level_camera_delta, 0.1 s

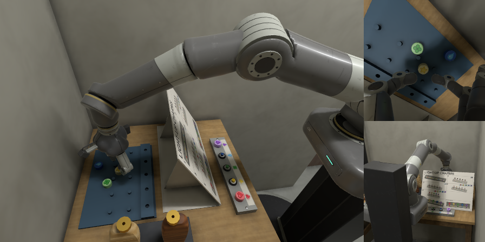R -208 578 443, -4 100 4, -71 -5 70, 31, tips 0 -28 158, 30 125 157, 0 26 160, -30 123 158. Base. Camera 1451, 3 64 77, 100 -4 0

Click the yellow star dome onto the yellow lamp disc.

R500505499500501500501t500500500i500500500m500500500r500503497 B500500500
